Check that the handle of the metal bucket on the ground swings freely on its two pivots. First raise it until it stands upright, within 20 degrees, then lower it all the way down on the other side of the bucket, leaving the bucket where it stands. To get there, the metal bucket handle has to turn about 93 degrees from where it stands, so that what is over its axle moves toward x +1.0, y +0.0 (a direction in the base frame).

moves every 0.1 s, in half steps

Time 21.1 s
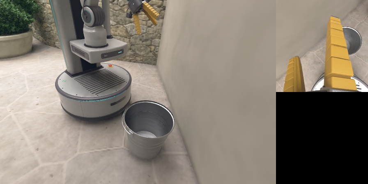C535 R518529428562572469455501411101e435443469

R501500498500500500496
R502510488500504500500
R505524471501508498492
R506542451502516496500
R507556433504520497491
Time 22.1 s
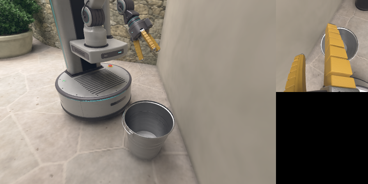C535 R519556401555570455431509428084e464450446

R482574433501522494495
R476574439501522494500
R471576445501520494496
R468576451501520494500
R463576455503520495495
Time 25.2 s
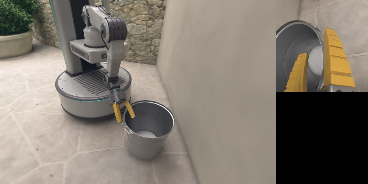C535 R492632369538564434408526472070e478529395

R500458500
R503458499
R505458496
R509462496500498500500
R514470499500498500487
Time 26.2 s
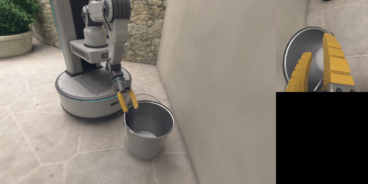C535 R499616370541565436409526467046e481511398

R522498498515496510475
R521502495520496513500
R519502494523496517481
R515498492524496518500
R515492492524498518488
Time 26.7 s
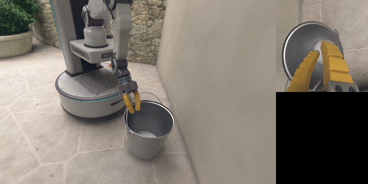C535 R504616369534580450407520468011e481501402

R521486491523496517500
R527484492523496517500
R530486491524496518500
R531488489524494518500
R529490489523496517500
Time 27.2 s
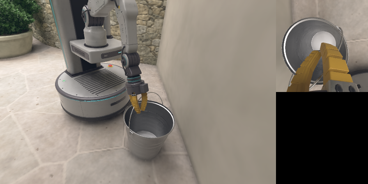C535 R511612366522593470406512468004e482494405

R524494490523496517500
R516498495521498516500
R508500498516498513500
R503500499510500508500
R500500500
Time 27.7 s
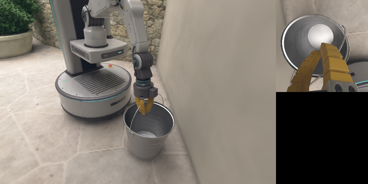C535 R515611364511598486406506467004e484499405

hold
hold
R504502477498502499500
R508504456498504499522
R513508450500504500500
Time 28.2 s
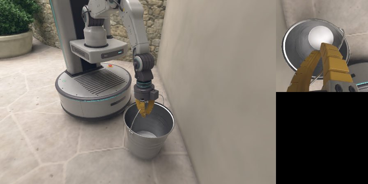C535 R516612360510598486405506469004e484502403

R518510455500502500540
R517510461500502500540
R510510469498502499540
R503512474498502499540
R496512477496504498540
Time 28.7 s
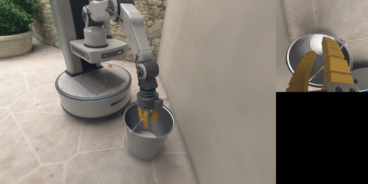C535 R519615350510598486404506471038e484512400

R490510481496504498540
R485510482496504498540
R477514483496504498540
R471518482495504497536
R468520480494500499500
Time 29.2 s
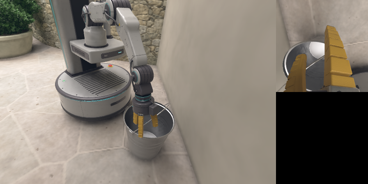C535 R515618345512598482404507475082e481514398

R467524477494494499500
R462526473493488501500
R462526470490484501500
R464522469489478503500
R469518469488472505500
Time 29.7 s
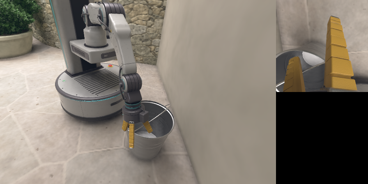C535 R506624337513596475407503463101e476519394

R471516470489468508500
R475512475488466509500
R480508478488466509500
R485504481489468508500
R492502486492474507500
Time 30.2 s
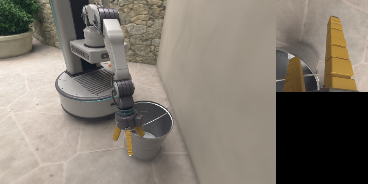C535 R501627331514594470422492438101e472523392

R496500491494482506500
R496500495496490503500
hold
hold
hold
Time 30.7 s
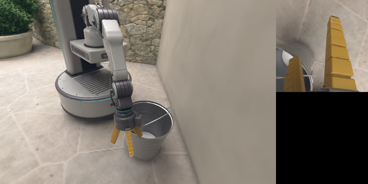C535 R500628330514594469428488431101e471523391

R502498496
R505498491
R502502488498500499500
R499506486
R498512487498500499500
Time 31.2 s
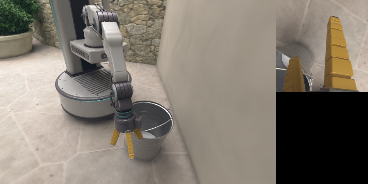C535 R500628328515594468428488431101e471526391

R501516489496500498500
R502524492
R503528495
R502528496
R503526499
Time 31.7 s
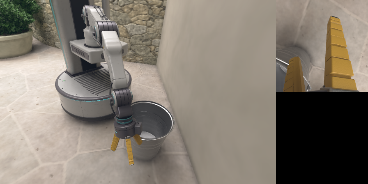C535 R500635325515593467428487432101e471534391

R500522500
R500518500
R499514497
R500510496
R498504492
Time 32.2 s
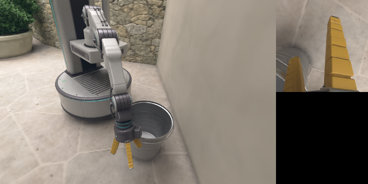C535 R500639325515593467428487432101e470540392

R496502491
R498500492500502500500
R499500497
hold
hold
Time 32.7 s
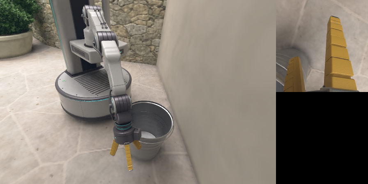C535 R500640323515593467427487432101e469543392

R497484494496500498500
R494464485495500497500
R493440487490502497500
R494424494485502494500
R494406499480502491500
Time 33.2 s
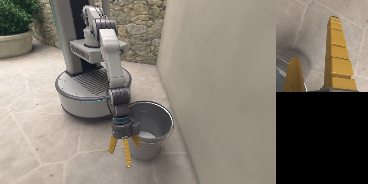C535 R499628321517590459426484434101e469528390

R493400501476500489500
R493398505476500489500
R492404511476500489500
R493418512480500491500
R494436511483500493500
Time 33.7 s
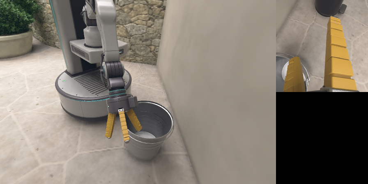C535 R497604322524578442425478438101e467501394

R496458507489500494500
R497476505495500497500
R499490502
R500498500498500499500
hold
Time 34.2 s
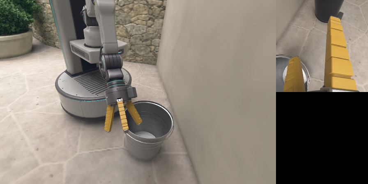C535 R496596324527572436424476440101e466496396

hold
hold
hold
hold
hold
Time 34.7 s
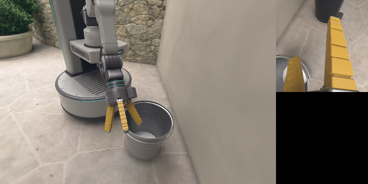C535 R496596324527572436424476440101e466496396

hold
hold
hold
hold
hold
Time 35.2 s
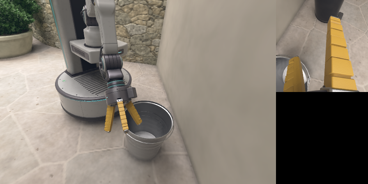C535 R496596324527572436424476440101e466496396

done
